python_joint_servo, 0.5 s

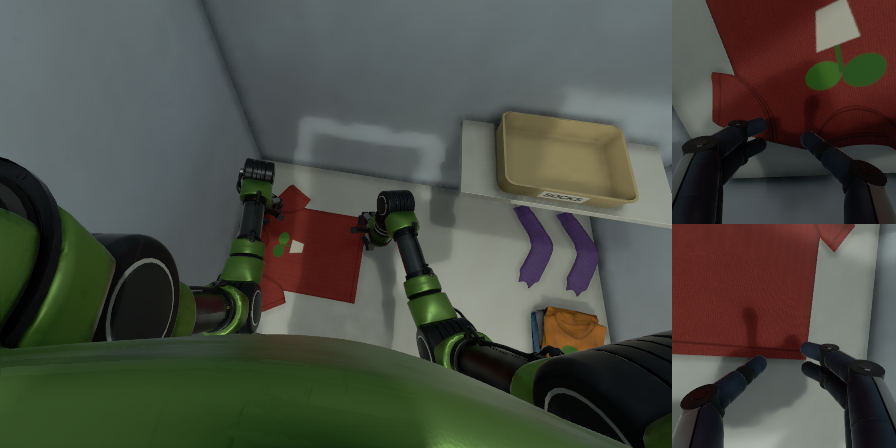R joints -22 3 85 14 -102 2, 462 -11 77, 33 33 -88, 89 21 41, 35, tips 0 -27 145, 12 25 146, -12 25 146. L joints 10 2 87 -16 -109 -34, 461 301 76, 24 -6 -97, -89 38 -25, 35, tips 0 26 146, 12 -26 146, -12 -26 146. Torso joints 765. Base. Camera 91 12 967, 39 7 -92, 19 -98 0
right.servo_j([-0.385, 0.052, 1.480, 0.238, -1.780, 0.040])
right.gripper.move(0.035)
right.move_thumb(0.000, -0.027, 0.145)
right.move_index(0.012, 0.025, 0.146)
right.move_middle(-0.012, 0.025, 0.146)
left.servo_j([0.169, 0.035, 1.521, -0.282, -1.907, -0.601])
left.gripper.move(0.035)
left.move_thumb(0.000, 0.026, 0.146)
left.move_index(0.012, -0.026, 0.146)
left.move_middle(-0.012, -0.026, 0.146)
torso.move(0.765)
base.move(0.000, 0.000, 0.000)

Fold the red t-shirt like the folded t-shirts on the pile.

right.servo_j([-0.465, 0.399, 0.922, 0.292, -1.913, 0.467])
right.move_index(0.012, 0.026, 0.146)
left.servo_j([0.216, 0.244, 1.147, -0.251, -2.003, -0.401])
